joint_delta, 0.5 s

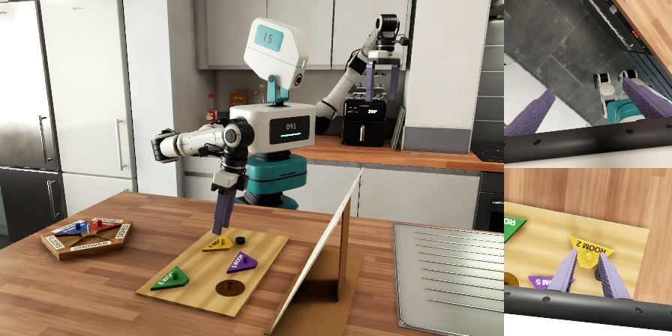R joints 89 69 -76 87 -96 115 -18, 420 -486 69, -17 -13 -98, -57 82 -1, 40. L joints -16 147 52 79 143 -113 36, 362 251 376, 0 0 -100, 0 -100 0, 128. Torso joints 355. Base. Camera 1263 -991 488, -78 57 -25, 59 81 0

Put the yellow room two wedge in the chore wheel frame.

R493500500503505494506500 B500500500
